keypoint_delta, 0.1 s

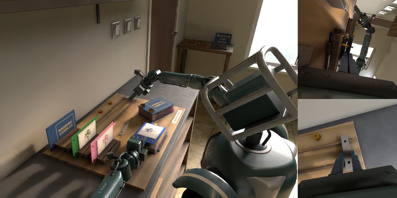R -74 592 1142, -58 78 23, 37 0 93, 21. L 2 563 709, 34 12 93, 5 -99 11, 1. Base. Camera 625, 2 47 88, 100 -4 0

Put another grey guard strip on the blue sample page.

R500490499508500519493500481 L500500500501484502499516498 B500500500
